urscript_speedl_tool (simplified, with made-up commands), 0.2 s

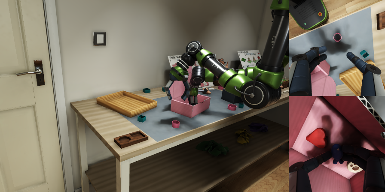R 302 466 1174, 0 100 0, 2 0 -100, 21, tips 0 -19 128, 12 19 130, -12 18 130. L 171 324 957, 0 100 0, -99 0 -16, 50, tips 0 34 145, 12 -34 146, -12 -33 147. Base. Camera 1277, 1 32 95, 100 -3 0

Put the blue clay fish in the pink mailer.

right: speedl(in_tool([0.000, 0.000, 0.022, 0.00, 0.00, 0.00]), a=5)
right: rq_move(242)
right: set_thumb([0.000, 0.000, 0.000])
right: set_index([0.000, 0.000, 0.000])
right: set_middle([0.000, 0.000, 0.000])
left: speedl(in_tool([0.000, 0.000, 0.000, 0.00, 0.00, 0.00]), a=5)
left: rq_move(152)
left: set_thumb([0.000, 0.000, 0.000])
left: set_index([0.000, 0.000, 0.000])
left: set_middle([0.000, 0.000, 0.000])
set_base([0.000, 0.000, 0.00])
